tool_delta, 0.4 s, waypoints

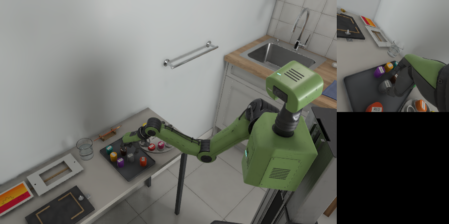R -147 1036 906, -6 100 2, -97 -6 25, 26, tips 15 19 124, 15 75 125, 7 43 74, -10 40 66. Base. Camera 1117, 3 65 76, 100 -4 0

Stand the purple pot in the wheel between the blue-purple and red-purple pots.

R539537511499501490500t500500500i500500500m500501500r500500499
